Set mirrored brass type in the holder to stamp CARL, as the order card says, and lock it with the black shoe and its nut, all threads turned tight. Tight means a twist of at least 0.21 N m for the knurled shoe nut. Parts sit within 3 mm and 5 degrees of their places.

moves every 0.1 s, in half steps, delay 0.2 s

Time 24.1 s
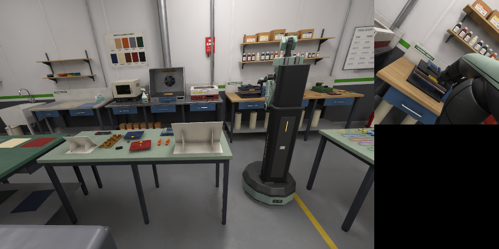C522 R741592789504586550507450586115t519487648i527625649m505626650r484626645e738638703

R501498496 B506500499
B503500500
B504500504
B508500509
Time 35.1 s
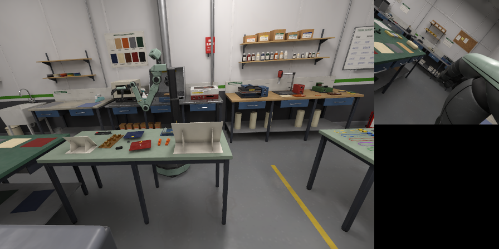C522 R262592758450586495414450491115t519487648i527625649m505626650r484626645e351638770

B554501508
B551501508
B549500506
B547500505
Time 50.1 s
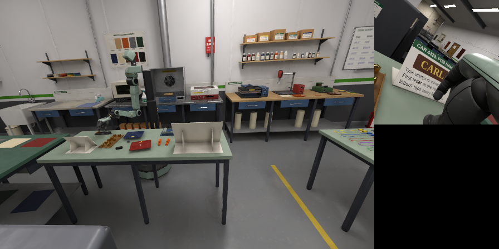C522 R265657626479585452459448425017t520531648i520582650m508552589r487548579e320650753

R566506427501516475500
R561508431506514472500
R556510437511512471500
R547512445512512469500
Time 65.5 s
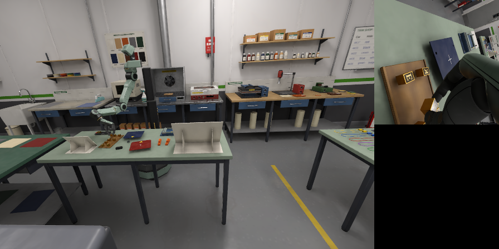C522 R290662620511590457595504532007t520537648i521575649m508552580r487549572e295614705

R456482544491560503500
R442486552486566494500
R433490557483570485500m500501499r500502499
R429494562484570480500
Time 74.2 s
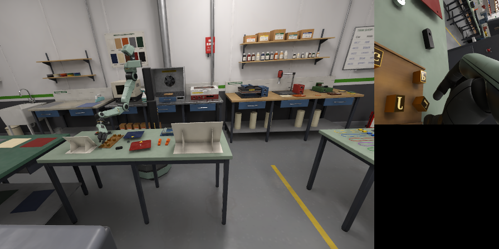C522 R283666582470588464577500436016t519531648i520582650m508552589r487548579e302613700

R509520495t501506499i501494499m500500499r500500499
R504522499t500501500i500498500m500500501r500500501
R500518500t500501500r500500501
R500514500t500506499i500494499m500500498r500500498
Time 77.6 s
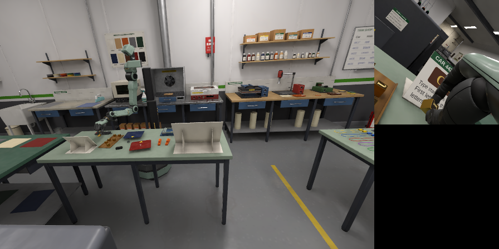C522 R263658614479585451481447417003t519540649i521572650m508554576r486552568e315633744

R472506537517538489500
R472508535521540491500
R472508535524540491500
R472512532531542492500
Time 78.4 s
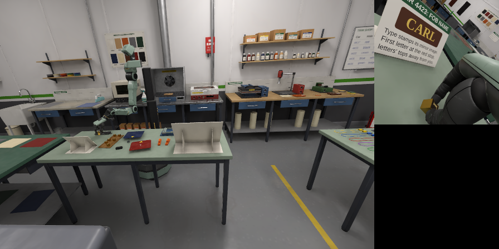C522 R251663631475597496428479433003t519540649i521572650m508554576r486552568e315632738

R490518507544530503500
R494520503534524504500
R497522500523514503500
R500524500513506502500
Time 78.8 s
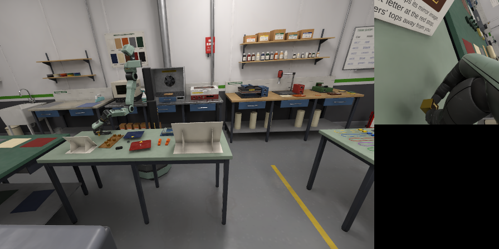C522 R248668635478592533413497450003t519540649i521572650m508554576r486552568e310625718

R500522500t503514495
R500514500
R500506500500500500500
hold
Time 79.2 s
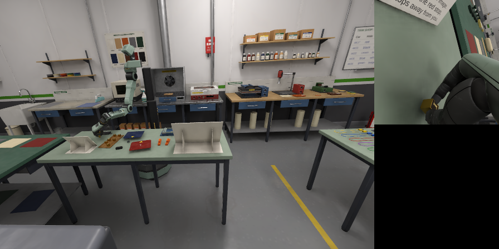C522 R248673636479588542411500455003t519540648i521572650m508554576r486552568e309622712

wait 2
Rt501507498i501493498
Rt499500500i500499500
Rt500499500i500501500
hold
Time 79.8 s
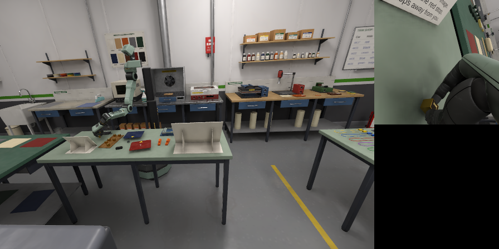C522 R248673635479588542411500455004t520540648i521572650m508554576r486552568e309622711

Rt501500500i500501500
Rt501499500i500501500
Rt500495500i499505500m500500501r500500501
Rt500491500i499508500m500500502r500498505
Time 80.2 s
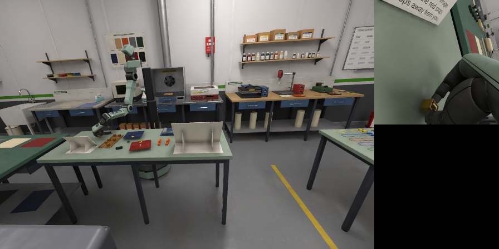C522 R248673635479588542411500455007t519538648i521573651m508554576r486552568e309622711

Rt500494500m500499508r500499506
Rt500498500m500499505r500499506
Rm500499508r500499506
Rm500500506r500498505
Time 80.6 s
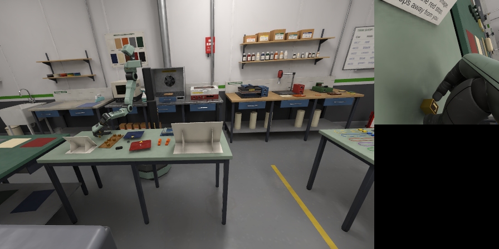C522 R248673636479588542411500455017t520531649i520581651m508553579r486551572e309622711

R500490500i500499499m500500506r500498504
R500474500
R501468501499494499500
R500476503497484497500
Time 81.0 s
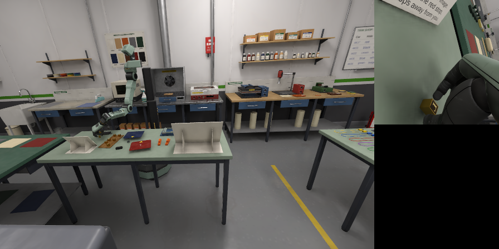C522 R248672636479588542411500455017t520531649i520582650m508552588r486549579e309622711

R501488504496474493500m499500501
R501494504493462490500
R501498504490448490500
R501500507489440491500
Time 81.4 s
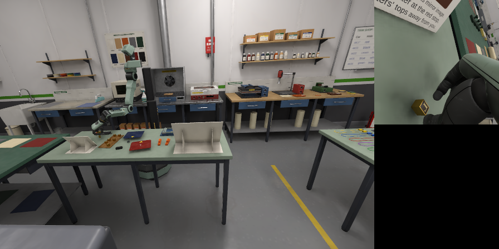C522 R248667636477590537417502445016t520531649i520581650m508552589r487548579e310624716

R501500507490438493500
R501500507492438497500
R503500506493438498500
R503502506496440501500
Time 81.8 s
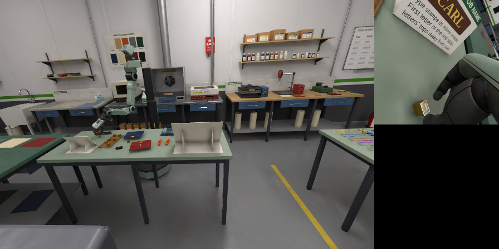C522 R248667636471594520448502415016t520531649i520581650m508552590r487548579e310630730

R500502506496444504500
R500504506496444507500
R501504504497444508500
R501506504498446510500
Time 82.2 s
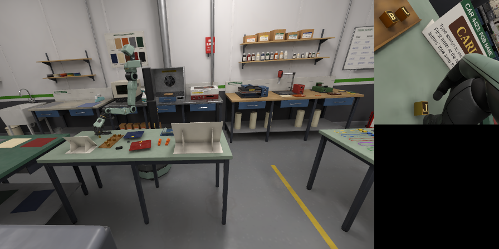C522 R248667636464593501491498400016t520531649i520581650m508552590r487548579e310632738

R501506504500450511500
R501508504501458513500
R500514503500472508500
R500522503500486503500
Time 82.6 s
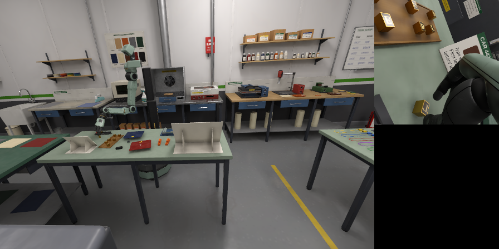C522 R249668636459590484532498405016t520531649i520581650m508552590r487548579e308632740

R499524501501494501500
R500520500
R500512500
hold
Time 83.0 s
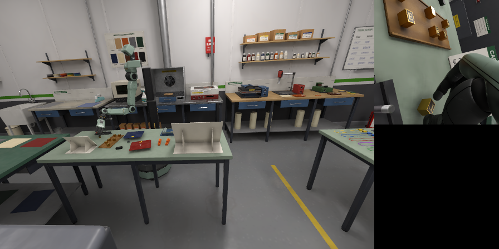C522 R248672637458588478546500411016t520531649i520581650m508552590r487548579e308632740

hold
Rt500502500i500499500
Rt500504500i500496500
Rt500504500
Rt500504500i500496500
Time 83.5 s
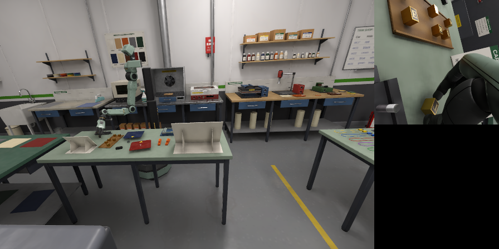C522 R248673637458588479546500411015t520532649i520581650m508552590r487548579e308632740

Rt499504500i500496500
Ri500496500
Rt500502499i500498499
Rt501507498i501493498m500500497r500500498
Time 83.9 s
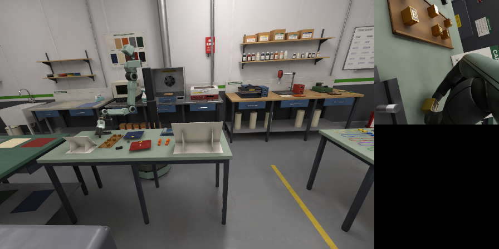C522 R248673637458588479546500411009t519536649i521577650m508552590r487548579e308632740

Rt502513496i502487496m501500496r500500496
Rt502514496i502486496
R500496500t502514496m500500496r500500496
R500482500m500500496r500500497
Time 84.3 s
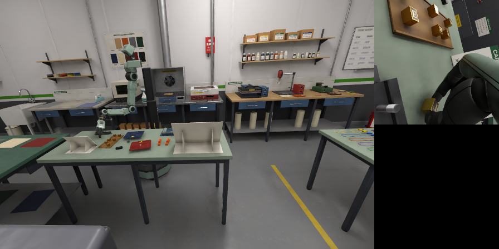C522 R248673637458588479546500411007t520537648i521575650m508552586r487548577e308632740

R500466500499502499500m500500496r500500497
R498460504492502494500m500500496r500501497
R498462513485504490500
R496468525475508482500m500500496r500501497
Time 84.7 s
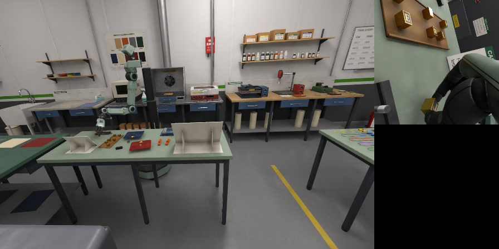C522 R248668637459588478545498411007t520538648i521575650m508553582r487548573e308632740

R495474538467514479500
R494482555468522478500m500501497r500501497
R495490565477528481500
R498498559496532490500
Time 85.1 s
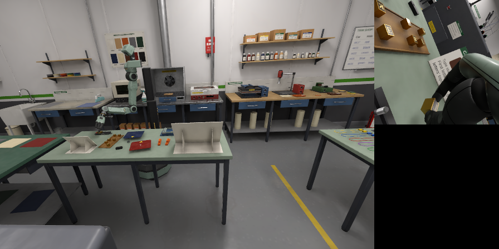C522 R248662643468587463536475410007t520538648i521575650m508553578r486550569e311633747

R500504547516532499500m500501499r500501499
R501506530527530508500
R499508520534526512500
R501508513534524512500
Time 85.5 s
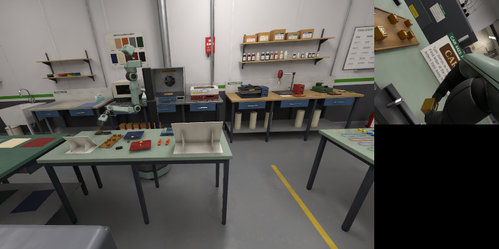C522 R248662655465589471512474404008t520538648i521575650m508554576r486551567e320635757

R501510507532522514500
R501508501522514512500
hold
R500500500503500500500
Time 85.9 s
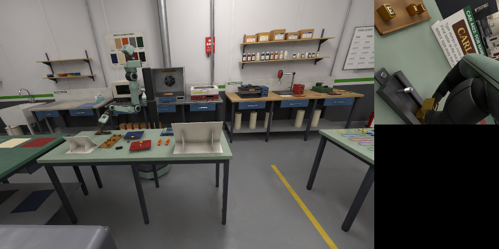C522 R247664659454589499497498400008t520538648i521575650m508554576r486551567e320635756

hold
R500500500500500500500
R501504501
R500510503499502501500
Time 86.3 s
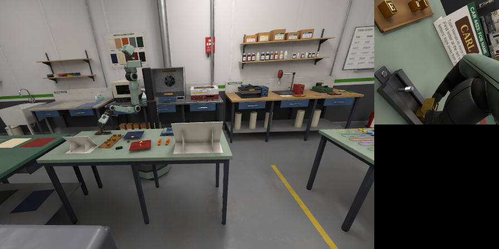C522 R247664659453588502496500400008t520538648i521575650m508554576r486551567e320635755

R499514501
R500516500
R500516500
R500516500
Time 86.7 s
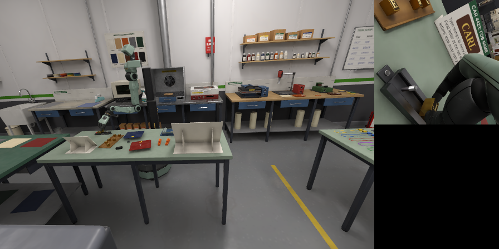C522 R247666659452588502495499400008t520538648i521575650m508554576r486551567e320635756

R499514501
R496510501
R494506500
hold
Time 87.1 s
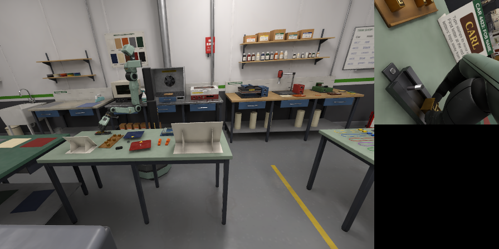C522 R247670659452588502495499400008t520538648i521575650m508554576r486551567e321635756

hold
hold
Rt501506499i501494499
Rt500499500i500501500
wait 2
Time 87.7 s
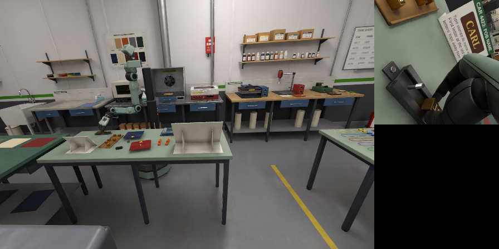C522 R246670659452588502495499400008t520537648i521576650m508554576r486551567e321635756

Rt500499500i500501500
Rt500499500
Rt500496500i499504500
Ri499503500
Rm500499504r500499504
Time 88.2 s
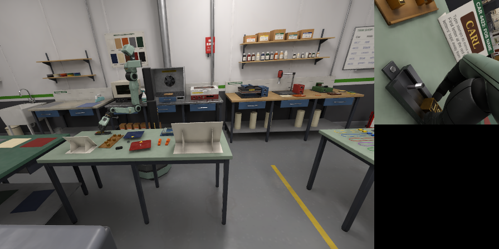C522 R246670659452588502495499400012t520535648i521578650m508554576r486551567e321635756

Rt500498500i500501500m500498508r500499506
R501490501i500501500m500498509r500499506
R501476501i500501500m500498505r500499507
R503464497494498497500m500499504r500499506
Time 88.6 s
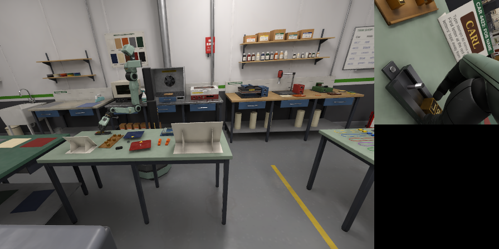C522 R246670659452588502495499400016t520532648i520581650m508553580r487550571e321635756

R506460492489496494500m500500503r500499505
R519464479482492490500m499501504
R536472463474486484500
R551480449469484482500
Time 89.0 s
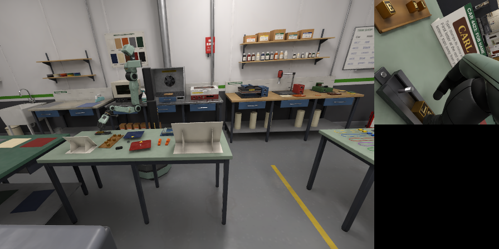C522 R247663658454589497496495400017t520531648i520582650m508551586r487549578e320635756

R560484438468484483500m500501501
R569488430468484483500
R574492424471484484500
R577496419475486485500
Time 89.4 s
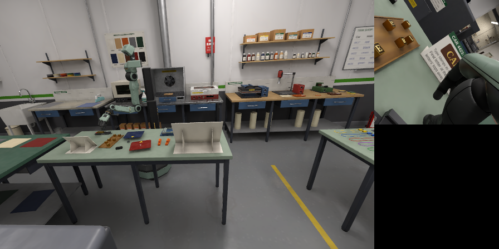C522 R258658646467590473506474404017t520531648i520582650m508552589r487549579e321635757

R577498416479486487500
R580498416483486488500
R580500416487488493500
R579502415492490494500
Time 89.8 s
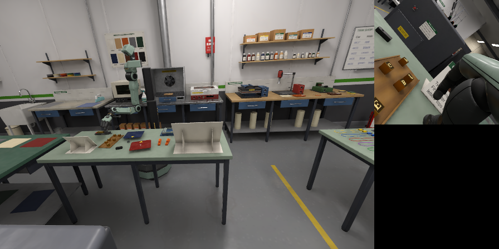C522 R275657628480587454512456411018t520531648i520582650m508553589r487549579e320635754

R580504416497490494500
R582504415503492497500
R580504413507492502500
R576506417511492503500
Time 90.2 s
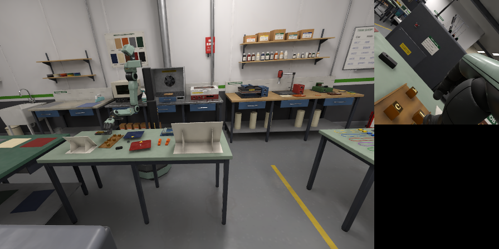C522 R293657609488585448516450415018t520531648i520582650m508553589r487549579e318634744

R572508424517494503500
R566510430521496505500
R560510435522496509500
R554510441525498509500
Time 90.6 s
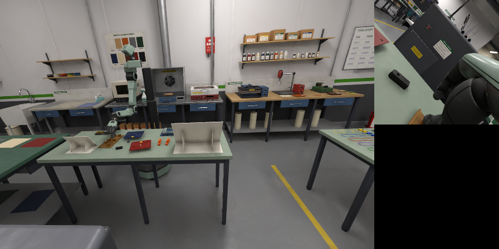C522 R310659591489589456521459411018t520531648i520582650m508553589r487549579e318629727

R547512448528498509500
R540512454527498511500
R534514463525498509500
R526516472524498508500
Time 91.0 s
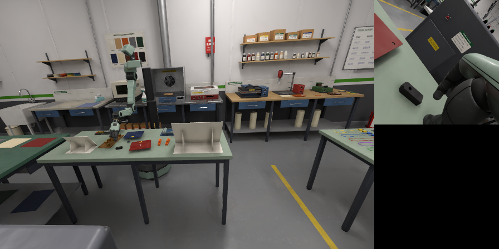C522 R321662578484595474525478406018t520531648i520582650m508553589r487549579e321620706

R518516481521498508500
R510510488513500505500
R504504496504500502500
hold
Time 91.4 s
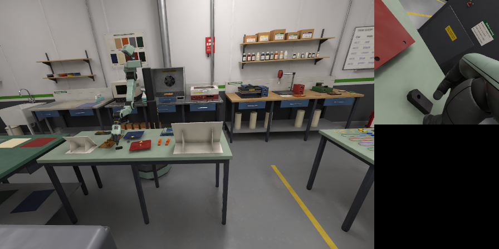C522 R327666572477597492527498404018t520531648i520582650m508553589r487549579e325608691

hold
R500498500
R507504493
R513510488
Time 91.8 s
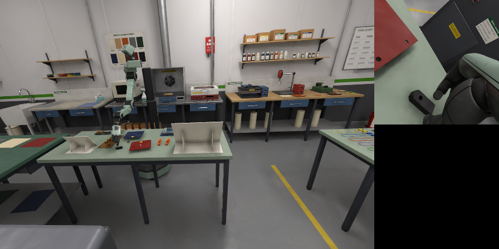C522 R327666572477597494527500404018t520531648i520582650m508553589r487549579e325607689

R513514485
R510518488
R507520493
R503524500
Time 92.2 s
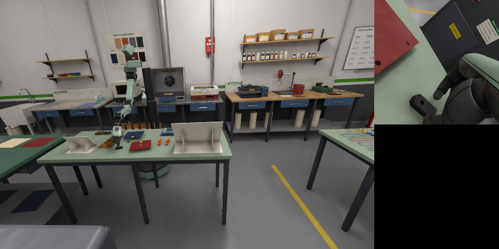C522 R329668570477597494527500404018t520531648i520582650m508553589r487549579e326604687

R501520501
R500516500
R500508500
hold
